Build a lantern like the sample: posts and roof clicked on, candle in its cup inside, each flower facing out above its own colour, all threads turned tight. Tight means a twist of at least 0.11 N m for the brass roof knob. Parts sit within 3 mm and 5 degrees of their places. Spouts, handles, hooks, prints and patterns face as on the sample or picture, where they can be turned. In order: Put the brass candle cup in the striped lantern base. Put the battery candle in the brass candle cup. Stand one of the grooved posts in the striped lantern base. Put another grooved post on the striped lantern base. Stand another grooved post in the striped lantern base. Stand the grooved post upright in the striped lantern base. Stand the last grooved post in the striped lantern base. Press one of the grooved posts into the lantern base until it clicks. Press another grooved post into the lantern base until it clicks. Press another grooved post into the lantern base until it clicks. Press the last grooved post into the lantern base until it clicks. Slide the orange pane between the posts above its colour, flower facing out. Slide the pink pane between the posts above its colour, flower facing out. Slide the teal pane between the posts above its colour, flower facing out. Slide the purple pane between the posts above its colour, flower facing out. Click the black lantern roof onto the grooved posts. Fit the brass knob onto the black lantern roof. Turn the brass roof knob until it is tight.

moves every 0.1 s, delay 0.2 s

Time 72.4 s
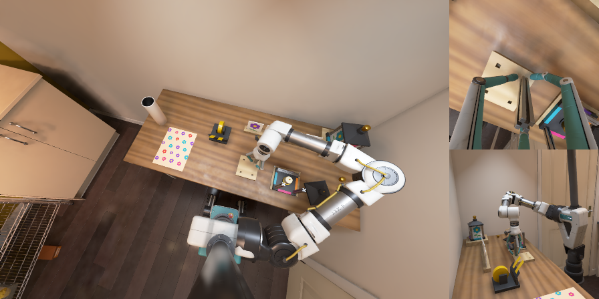C569 R547714312500600500596500470032t500478699i520511700m480511700e621620269

Rt500505500m505497500
Rt500505500i496498500m505497500
Rt500505500i496497500m505497500
Rt500505500i496497500m505497500
Rt500505500i496497500m505497500
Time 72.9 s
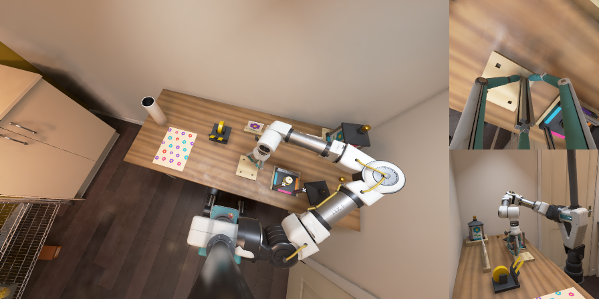C569 R547714312500600500596500470020t500484699i515509700m486508700e621620269

Rt500505500i499500500m501500500
Rt500503499i494498498m506497498
Rt500507497i488494495m511494495
Rt500508496i486492494m515491493
R498498499i487493495m514493494
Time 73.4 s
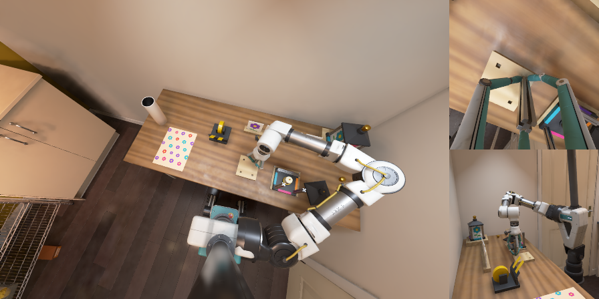C569 R547714312500600500596500470014t500488699i513507700m488507700e621620269

R497494500
R498487500m513494495
R500476499t500506498i486495495
R509469495
R528467489500500499500e519496466
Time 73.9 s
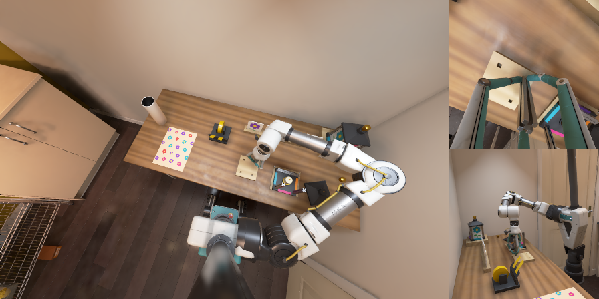C569 R547711312500600500596500470013t500489698i513506699m489506699e621619269

R546472482499500498500e529503452
R558477477499500497500e533510443
R563482475499500497500e533519440
R564485475499500497500e530523439
R557494477499500497500m514495495
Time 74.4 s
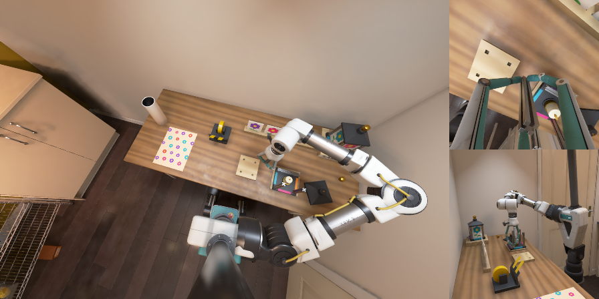C569 R565700306502600500596498470013t500489698i513506699m489506699e632620250

R539513483
R520529491499500498500
R506534497
R500528500
R499516499
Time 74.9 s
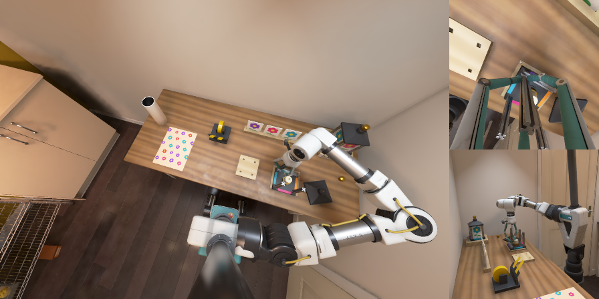C569 R580706300504600498595495471013t500489698i513506699m489506699e638629237

Ri486496495m514495495
hold
R499503499
hold
hold
R499503499499500500500t500503499i486498496m514496495
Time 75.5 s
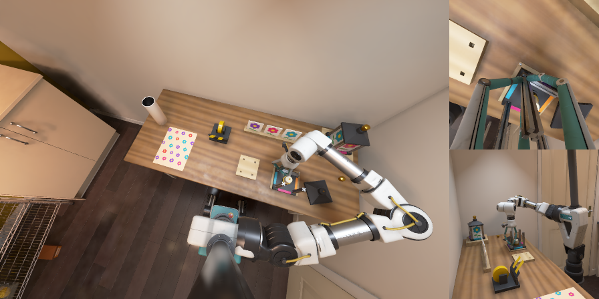C569 R580709300505600498595495471011t500490698i513506698m489506699e638631238

R499505499499500499500
R499507499498501499500
R499508499498501499500
R499508499498501499500
R499508499498501499500t500502500i485499496m514497496
R499507499498500499500m514499496
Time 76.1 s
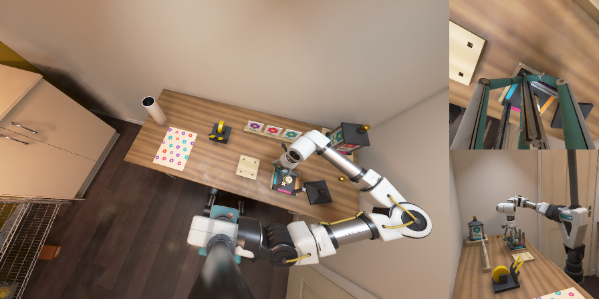C569 R580711300506600497595493470011t500491697i513506698m489505698e638630240

R499507500t500505499i488494497m511495497
R499499499500500500500
hold
Ri492494498m510499497
Rm510500497
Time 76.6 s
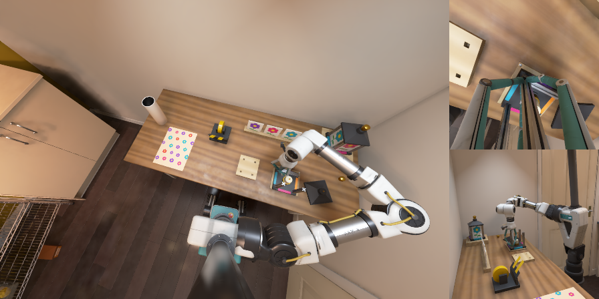C569 R581712300507600495595492470005t500493697i509506698m492501698e638630241

Ri491495497
hold
R498500499499500500500m511500497
R498502499m511501497
R498504499499500499500
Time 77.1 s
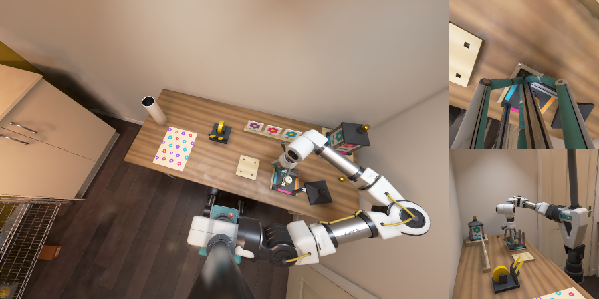C569 R580712300507600495595492470005t500493697i509505698m492501698e638630241

R498506499i491494497
R499499499500500500500
R499499499499500500500t500502499
hold
hold
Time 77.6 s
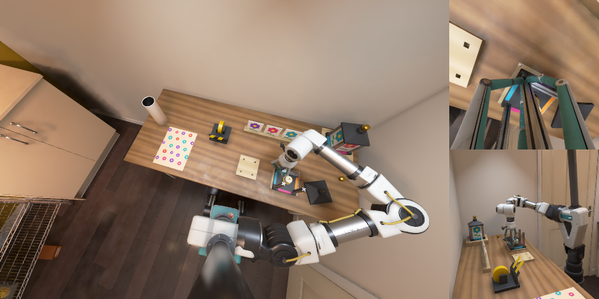C569 R580712300507600495595491470005t500493697i509506698m492502698e638630242

R498499499500500500500
Ri490495497
hold
R498498500
R498497500
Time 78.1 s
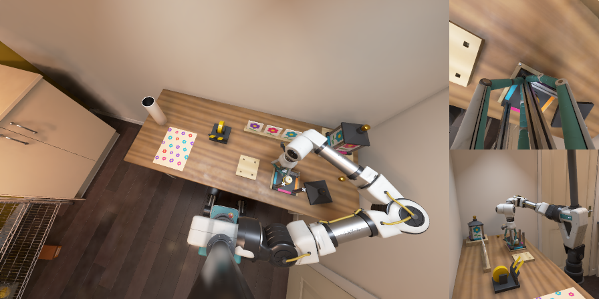C569 R580712300507600494595491470004t500493697i510505698m492503698e637630242

hold
Rt500501500i488496496
hold
R499498499
Ri488497496
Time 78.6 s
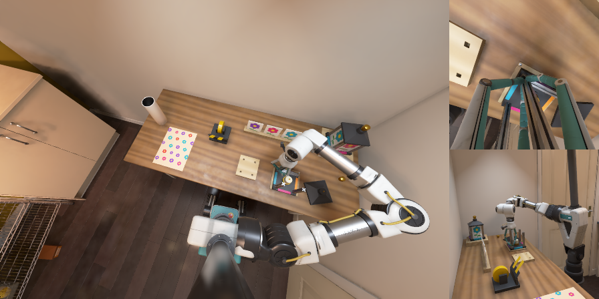C569 R580712300507600494595491470004t500493697i510504698m492503698e637630242

hold
R498498499i487497496
R497496500499500499500
R495494501t500501500i487497495
R490494503499501498500m511499496
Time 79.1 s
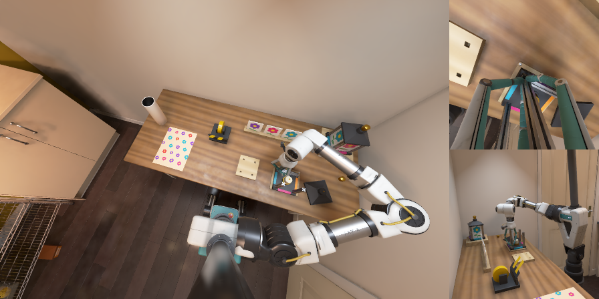C569 R580711300507600494595491470004t500493697i510504698m492503698e637630242

R484495505500501498500
R476496507500501497500i487498496
R470498509
R465499511499500498500e481486536
R463501512499500498500e478486538
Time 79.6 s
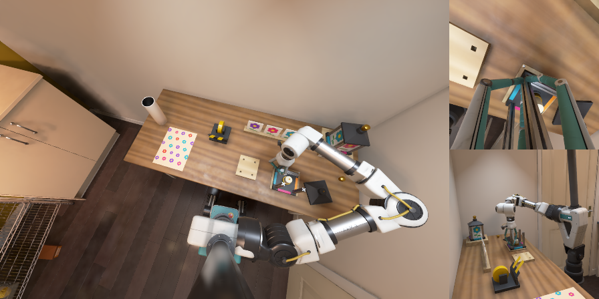C569 R575710302510599493594488469004t500493697i509505698m492503698e633626251

R462501513i487497495e476487538
R461502513e477492536
R462503513t501500500e478495533
R463504512e478497531
R467504510e479498527
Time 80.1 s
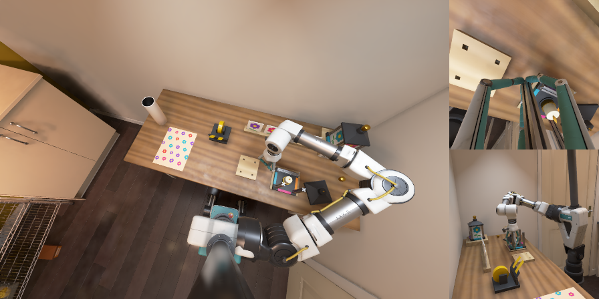C569 R561711307512599492594486469004t500493697i509505698m492503698e623620267

R470504509501500501500e482499522
R476503507t500503498i492496497m510496496e484498517
R481503505e489499512
R487502503e493501508
R492502502t500502500i491497497m510498497
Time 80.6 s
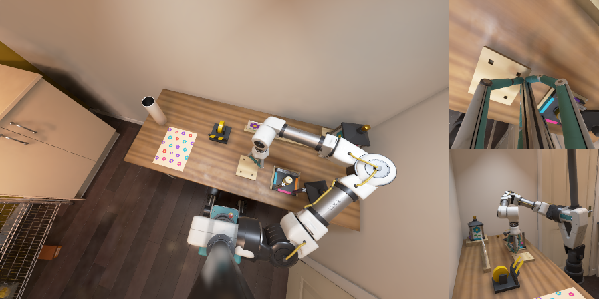C569 R549713311512599492594486469004t500493697i509504698m492502698e615618277

hold
hold
hold
hold
R499500499t500501500i493499498m508500498
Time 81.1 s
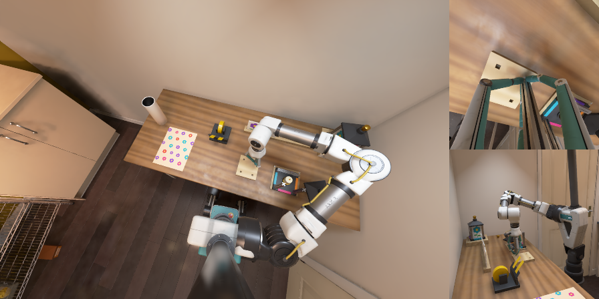C569 R546714312512599493594487469004t500493697i509504698m492502698e614619279

R499502499501499501500t500499500i494500498m506501498
R499503499501498502500i495500499m505501499
R499503500502498502500t500498500i496500499m504501499
R499503500502498502500i497499499m504500499
R499503499501499502500t500498501i497499499m503500499
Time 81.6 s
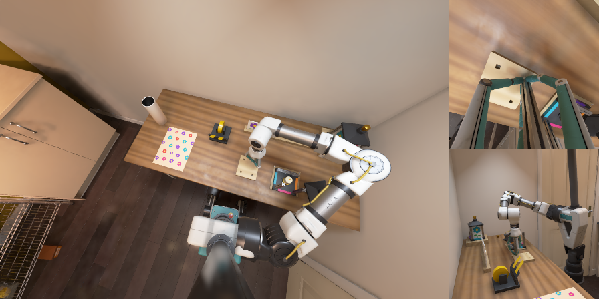C569 R546715312510599494595488470006t500492697i510505698m491503698e615620278

Ri498499499
Ri498500499
hold
R499499500m502501499
Rt500499500
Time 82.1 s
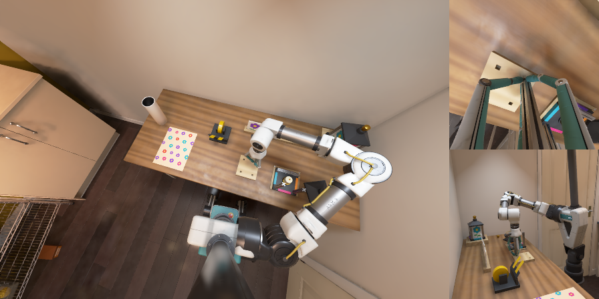C569 R546716313508600495595491471008t500490698i511505698m491503698e616621277

hold
R499499499i498500500
hold
hold
hold
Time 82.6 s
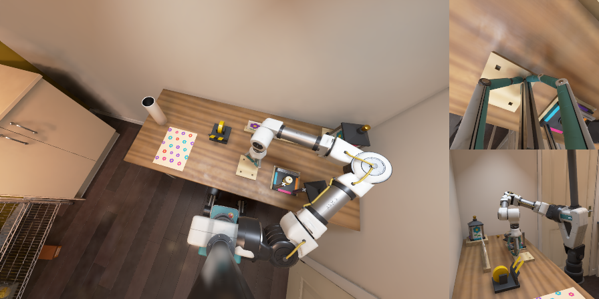C569 R546716313508600495595491471009t500490698i511506698m491504698e616621277

hold
R499498499501500501500
R499497499502499503500
R499497499503498505500
R500497498504498507500
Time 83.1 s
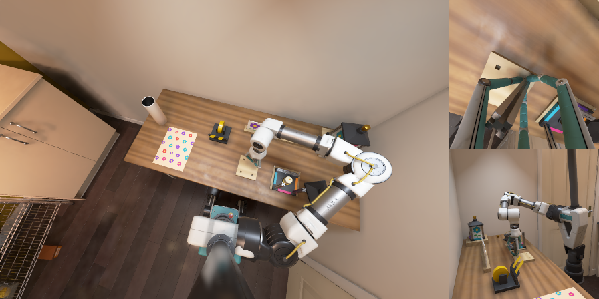C569 R546716313508600495595491471009t500490698i511506699m491504698e617621276

R500498498505498508500
R501498498505498508500
R500498498505497508500
R500499498505497508500
R500500498504498506500
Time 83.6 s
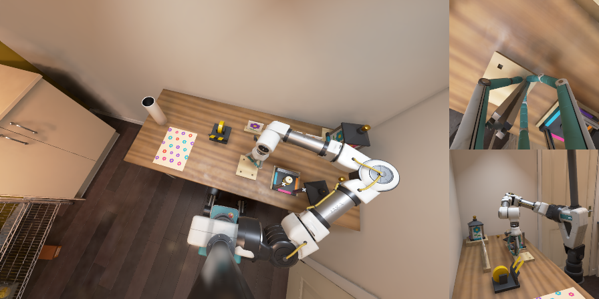C569 R546715313498600502596502474009t500490698i511506699m491504698e624624269

R500500499503499505500
hold
hold
hold
hold
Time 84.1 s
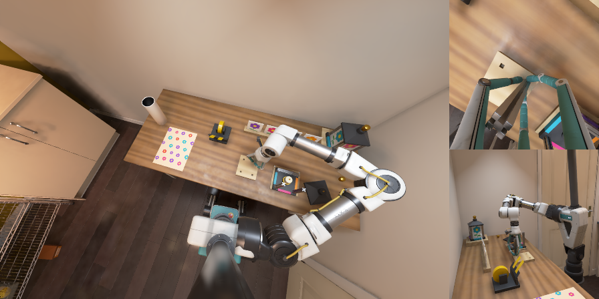C569 R546715313490599506596511476009t500490698i511506699m491504698e628627264

R499499499501499502500
R500500499502499503500
R500500498503498505500
R500500498503498505500
R500500498502498505500
R500500498502499504500
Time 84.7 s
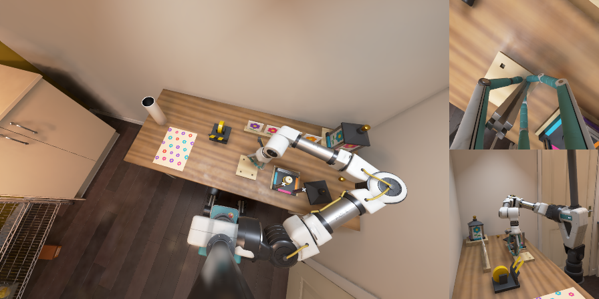C569 R546716313486599508596515478009t500490698i511506699m491504698e630630260

hold
R499500499m502500500
hold
hold
Rt500499500i498500499m501500500
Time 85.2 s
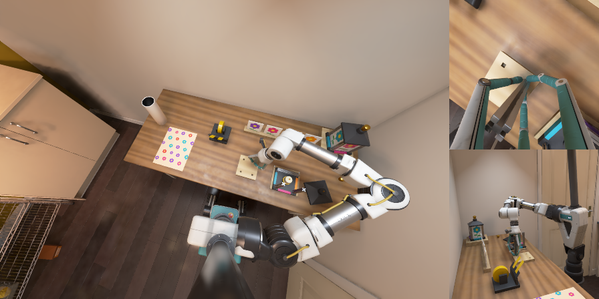C569 R546716313482598510596520479009t500490698i511506699m491504698e632631258

Rt500495501i502502500m496503501
Rt500490501i506504500m492506501
Rt500490501i507505501m490507501
Ri507505501m489507502
Ri506504501m490507502
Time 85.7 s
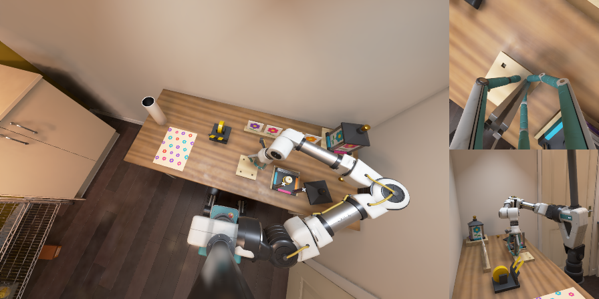C569 R546716313482598510596520479021t500481699i515508698m488506698e632631258

Rm490506502
Ri504503501m490506503
Rm491506503
Ri502502501m491506503
Ri501501501m491506504
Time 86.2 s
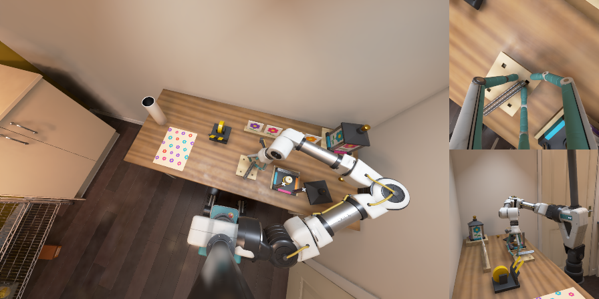C569 R546715313482598510596520479030t500478699i520512699m483509698e632631258

Ri500501501m491507504
Rt500498500i502501501m489508504
R499499498m488508504
R499495498
R499485498i500501500m487509504
R501476498i499499499e502492491
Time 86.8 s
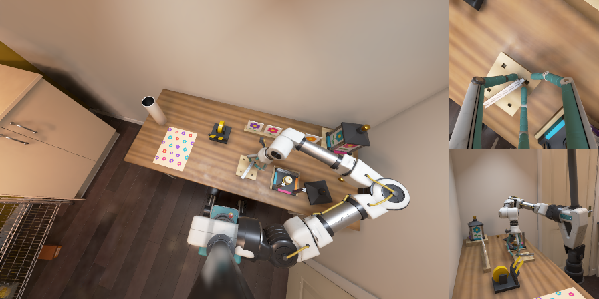C569 R546715313482598510596520479034t500476699i522513700m481510699e632631258

R514470494499501498500i498499499m500501499e506490481
R530470489497503496500m508495497
R545476484496504493500m509494497
R553483481495505492500
R556489481494505491500
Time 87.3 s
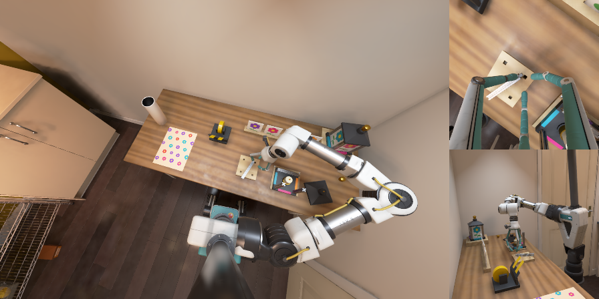C569 R552706311484598509596517477038t500476699i521512699m475515700e635628250

R555493481494506491500m501499500
R550499482495505491500
R543504484496504493500e508512472
R530510489497503495500e506508479
R518513493498502496500e504508488
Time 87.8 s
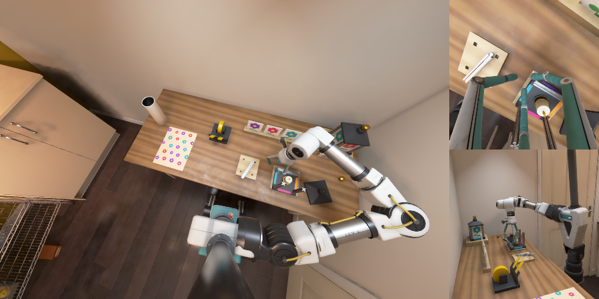C569 R574703303496600502595505470035t500476699i520512699m479512700e639633236

R507511496e502505495
hold
hold
hold
R499499500
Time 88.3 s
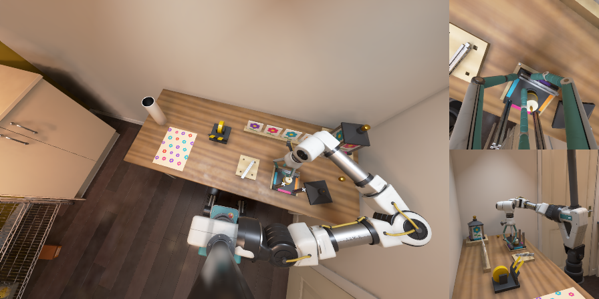C569 R581707300500600500595500467035t500476699i520512699m479512700e639634234

hold
R499502500
R498507499500499500500
R498513499
R498516499
R499516499
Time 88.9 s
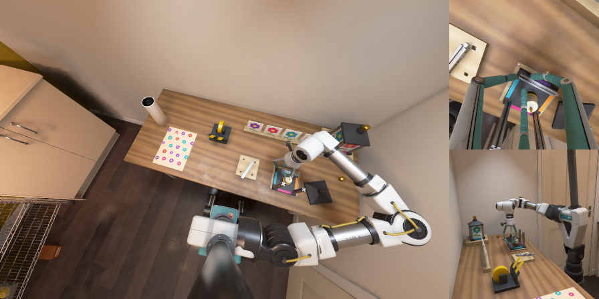C569 R581708300500600500595500468035t500476699i520512699m479512700e640635234

R499512499
R499508499
hold
hold
hold
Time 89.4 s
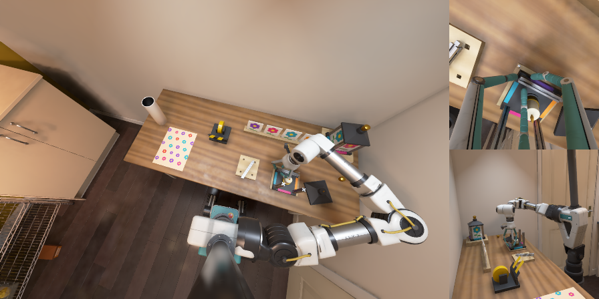C569 R581714300500600500595500468035t500476699i520512699m479512700e640636234

hold
Ri497498501m503498501
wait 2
Ri497498501m503498501
Ri497498500m504498500
Ri496498500m504498500
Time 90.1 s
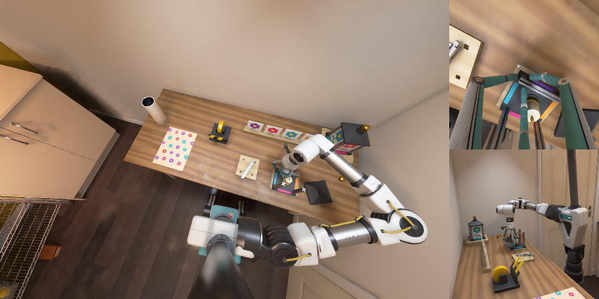C569 R581714300500600500595500468030t500476699i517510701m483510701e640636234

Ri495497499m505497499
Ri496497500m505497500
Ri496497500m505497500
Ri496498500m505498499
Ri494499499m507498498
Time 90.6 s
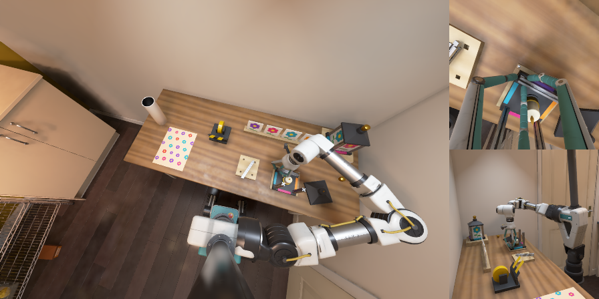C569 R581714300500600500595500468022t500476699i514507701m487506701e640636234

Rm509498497
Rm509499497
Rm510500497
Ri496499499m502500500
Rm501500500
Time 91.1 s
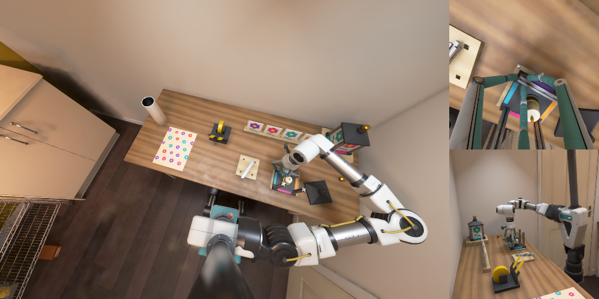C569 R581714300500600500595500468021t500476699i514506702m489506700e640636234

R499495499
R499487499m503500499
R500479499
R502475498i498500499m502500499
R505474497
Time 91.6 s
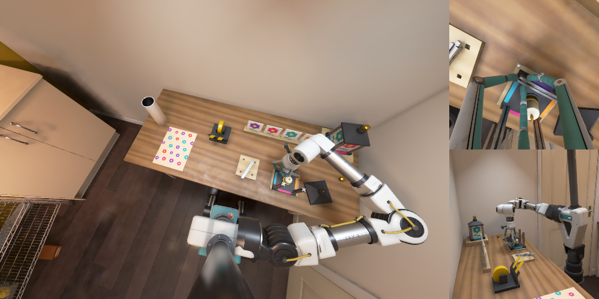C569 R581711300500600500595500468022t500476699i513506701m487506701e640636234

R508475496
R510475496
R511476495
R513477495
R514478494e502500484
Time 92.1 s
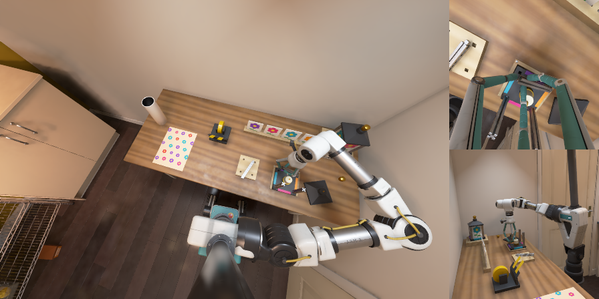C569 R585701299500600500595500468022t500476699i514506701m487506701e640635230

R516480494
R517482494
R518483493
R519484493
R520485492500500499500
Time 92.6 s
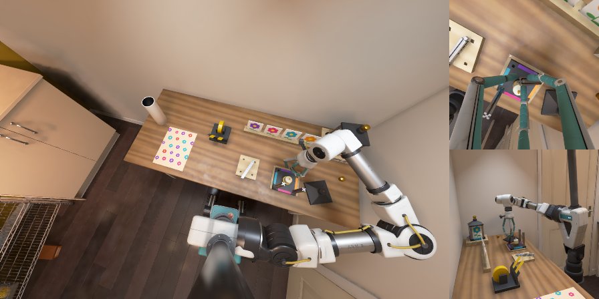C569 R592694297500600500595500468022t500476699i514506701m487506701e641636224

R520487492
R521489492
R522491492
R523493492
R523495491
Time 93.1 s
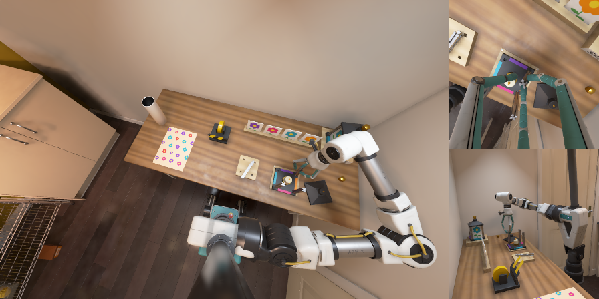C569 R601689294500600500595500468022t500476699i514506701m487506701e642639219

R519496493
R511497495
hold
hold
hold
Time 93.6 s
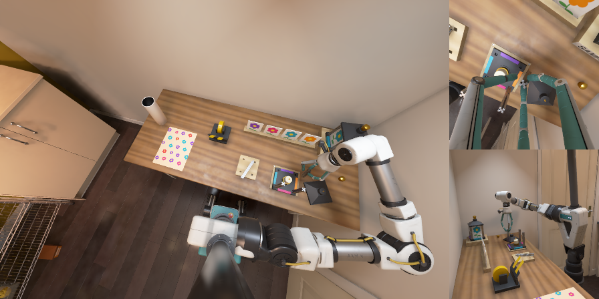C569 R608688292500600500595500468022t500476699i514506701m487506701e642642214

R499495500
R499492503
R500491511
R500493519
R500496526
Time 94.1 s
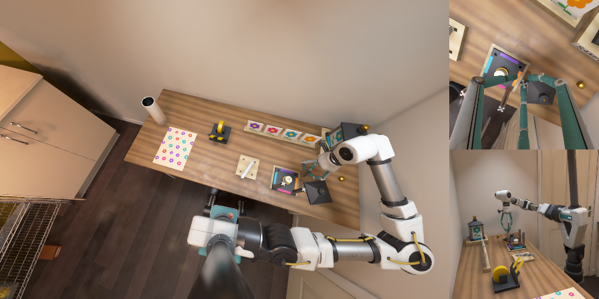C568 R608686293500600500595500468022t500476699i514506701m487506701e642641216

R500498530e497485521
R501498532
R501499531
R501504524501500500500
R500511516
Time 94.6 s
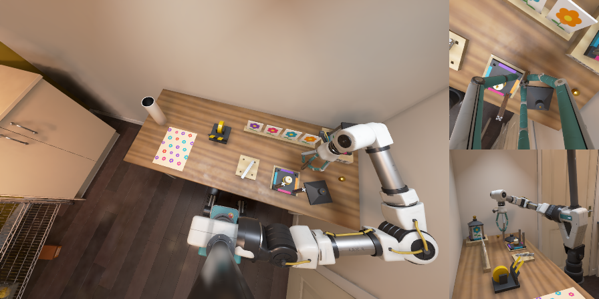C569 R609685305500600500595500469022t500476699i514506701m487506701e640634225

R499516508
R499518502
R499516500
R499513499
R501508498
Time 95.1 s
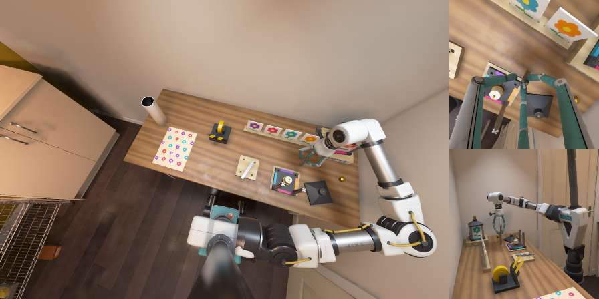C569 R609692309500600500595500468022t500476699i514506701m487506701e640635227

R503506497
R506504496
R508505496
R508507496
R507510497
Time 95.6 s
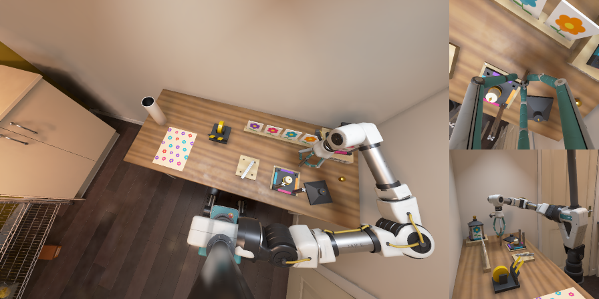C569 R611695308500600500595500469022t500476699i514506701m487506701e641637225

R504515497
R501519498
R499522499
R499522499
R499516499
